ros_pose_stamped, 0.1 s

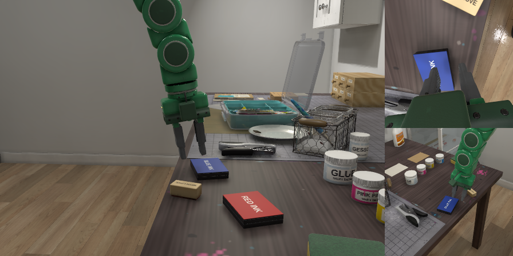R 652 130 811, 15 4 -99, -95 -26 -16, 34. Camera 718 -626 1036, -8 97 -22, 100 9 0
pose: {position: {x: 0.6524, y: 0.1299, z: 0.8110}, orientation: {x: -0.792, y: 0.606, z: -0.049, w: 0.061}}
gripper: {position: 0.0337}

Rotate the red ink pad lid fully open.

pose: {position: {x: 0.6789, y: 0.0956, z: 0.8189}, orientation: {x: -0.799, y: 0.598, z: -0.038, w: 0.047}}
